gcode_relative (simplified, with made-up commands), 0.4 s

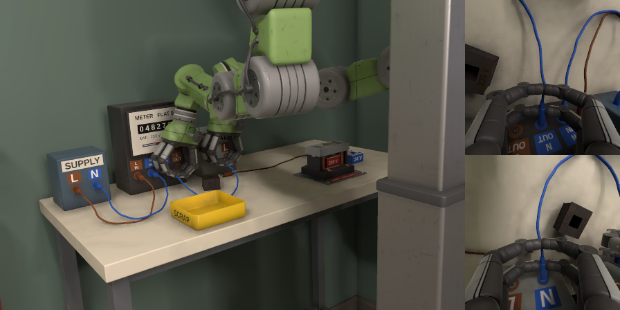R 562 22 890, 1 17 -98, 1 98 17, 0, tips 18 -6 130, 18 4 130, -18 10 129, -18 -11 129. L 563 173 889, 3 31 -95, -2 95 31, 0, tips 18 5 129, 18 -4 129, -18 -11 129, -18 10 129. Base. Camera -509 695 1218, 81 -54 -23, -57 -82 -6

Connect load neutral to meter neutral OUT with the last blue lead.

T1 G91 G1 X6.7 Y0.1 Z1.8
T2 G91 G1 X6.8 Y-0.4 Z1.6
M100 (base) -0.3 0.0 0.0
